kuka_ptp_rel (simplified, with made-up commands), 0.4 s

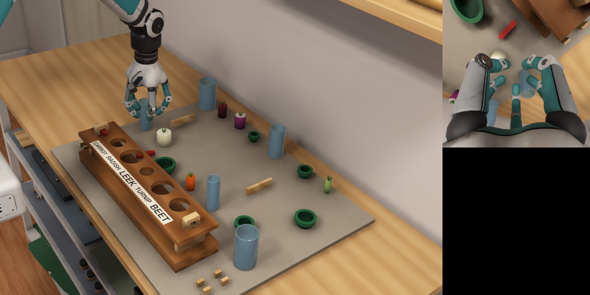R joints -21 38 96 2 46 -57, 583 207 966, -3 2 -100, 24 97 1, 43, tips 0 -30 146, 28 -9 146, 17 24 146, -18 24 146, -28 -9 147. Torso joints 754. Base. Camera 3 -905 1729, 49 65 -58, 82 -58 4

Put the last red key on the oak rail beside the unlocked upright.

PTP_REL {A1 3.97, A2 -0.56, A3 5.67, A4 2.29, A5 -3.98, A6 26.37}
GRIP(44.0)
